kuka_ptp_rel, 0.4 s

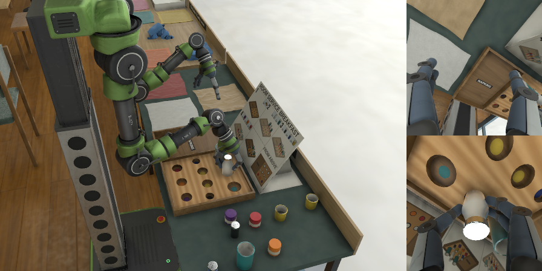R joints -23 -7 107 -35 -80 -118, 443 -135 64, 0 0 -100, -77 63 0, 38, tips 0 -28 145, 12 27 146, -12 28 146. L joints 16 -1 123 40 -106 121, 447 252 192, 0 0 -100, 50 -87 0, 126, tips 0 75 145, 12 -74 147, -12 -74 147. Torso joints 701. Base. Camera 101 -1199 1135, 17 76 -63, 97 -22 -1

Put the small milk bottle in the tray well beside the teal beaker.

R: PTP_REL {A1 0.10, A2 0.00, A3 -0.14, A4 0.02, A5 0.16, A6 -0.01}
R: GRIP(51.7)
R: SET_thumb({thumb_x 0.0, thumb_y -15.3, thumb_z 1.5})
R: SET_index({index_x 0.0, index_y 15.6, index_z 1.3})
R: SET_middle({middle_x 0.0, middle_y 13.6, middle_z 1.2})
